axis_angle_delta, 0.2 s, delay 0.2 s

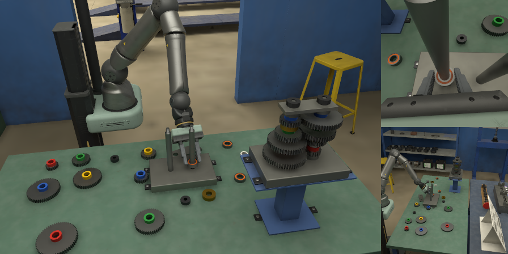R 305 -472 62, 8 -71 -70, -99 -11 0, 40. Base. Camera 170 -1362 797, 12 83 -55, 99 -16 -2

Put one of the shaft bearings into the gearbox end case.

position: 0.0 0.0 -1.9; rotation: 0.99 0.15 0.00 1.1; gripper: 3.0
base: 0.0 0.0 0.0
